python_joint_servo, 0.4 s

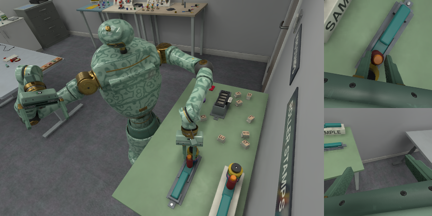R joints 12 76 61 138 -132 118 -33, 377 -403 386, 87 3 -49, 25 -88 40, 110. L joints 104 15 -97 70 -113 77 -3, 640 26 104, 28 -22 -93, -62 -79 0, 29. Torso joints 270. Base. Camera 962 -194 805, -66 27 -70, 48 87 -12
right.servo_j([0.216, 1.334, 1.073, 2.401, -2.299, 2.061, -0.567])
right.gripper.move(0.110)
left.servo_j([1.814, 0.253, -1.693, 1.225, -1.977, 1.349, -0.054])
left.gripper.move(0.029)
torso.move(0.270)
base.move(0.000, 0.000, 0.000)

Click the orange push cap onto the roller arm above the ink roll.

right.servo_j([0.216, 1.334, 1.074, 2.402, -2.299, 2.062, -0.568])
left.servo_j([1.837, 0.256, -1.689, 1.232, -1.969, 1.369, -0.060])
